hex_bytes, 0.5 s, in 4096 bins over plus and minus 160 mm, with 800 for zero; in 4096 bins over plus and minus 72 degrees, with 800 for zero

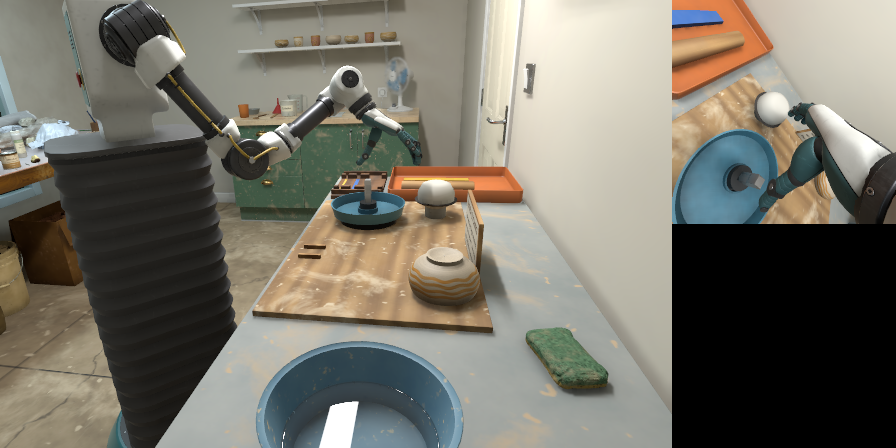R 122 253 1065, -3 98 -22, 100 2 -4, 96, tips 15 -26 115, 21 117 117, 4 119 118, -12 119 114, -28 115 94. Base. Camera 412, -2 36 93, 100 5 0

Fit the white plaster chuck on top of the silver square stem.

850D1A7D97B991B6130008007F77FA7FF7EF8118017FA80A800800800800800800800800800
